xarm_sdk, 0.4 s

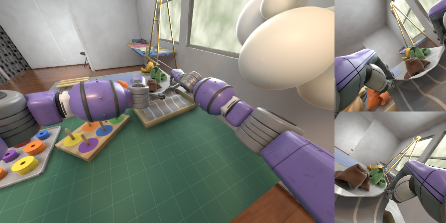R 852 -29 94, 61 19 -77, 73 23 64, 0, tips 15 42 124, 22 50 126, 4 47 125, -12 47 122. L 748 131 94, 62 16 -77, -74 -20 -64, 0, tips 14 -40 124, 22 -48 125, 4 -48 126, -12 -47 122. Base. Head 0 37. Camera 219 0 361, 80 0 -60, 0 -100 0
right.set_servo_cartesian([852.0, -29.2, 93.6, 140.1, -0.1, 107.1])
right.set_gripper_position(0)
right.move_thumb(15.1, 42.4, 124.3)
right.move_index(21.8, 50.3, 125.7)
right.move_middle(4.4, 46.5, 125.3)
right.move_ring(-12.1, 47.1, 121.8)
left.set_servo_cartesian([748.0, 131.3, 94.3, -140.2, -0.1, -75.0])
left.set_gripper_position(0)
left.move_thumb(13.9, -40.1, 124.3)
left.move_index(21.7, -47.6, 124.7)
left.move_middle(4.3, -48.0, 126.1)
left.move_ring(-12.5, -46.7, 121.9)
base.move(0.0, 0.0, 0.0)
head.move(0.0, 37.2)

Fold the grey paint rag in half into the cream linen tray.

right.set_servo_cartesian([849.2, -31.9, 91.2, 143.4, -0.1, 106.7])
right.move_thumb(19.7, 77.0, 104.6)
right.move_index(18.2, 27.4, 114.7)
right.move_middle(5.1, 36.4, 119.1)
right.move_ring(-12.1, 47.9, 121.8)
left.set_servo_cartesian([744.6, 130.0, 90.9, -143.6, 0.1, -75.0])
left.set_gripper_position(4)
left.move_thumb(19.8, -76.2, 104.6)
left.move_index(17.9, -26.6, 113.1)
left.move_middle(5.7, -35.3, 118.4)
left.move_ring(-12.5, -47.4, 121.9)
base.move(-0.2, 0.1, 0.0)
head.move(0.1, 37.2)
